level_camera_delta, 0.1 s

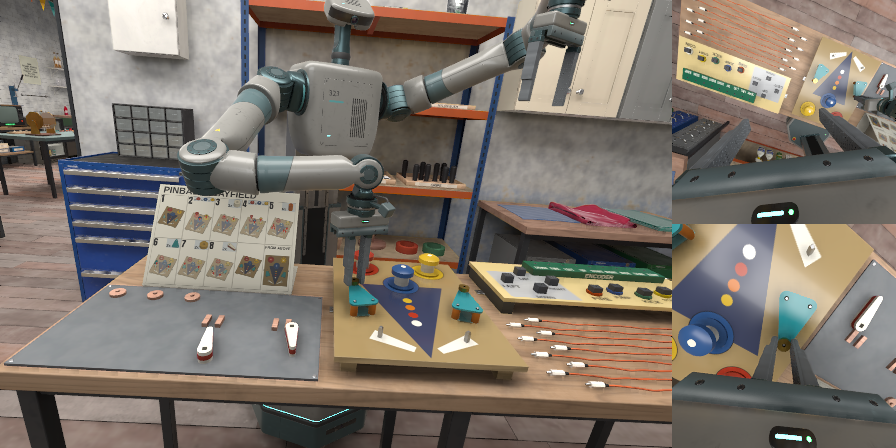R 71 364 728, 0 100 0, -91 0 -42, 23. L 482 -81 839, 0 100 0, -87 0 -49, 128. Base. Camera 452, 2 30 95, 100 -7 0

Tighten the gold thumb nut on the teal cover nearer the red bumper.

R500499500500578500477 L500500500 B500500500
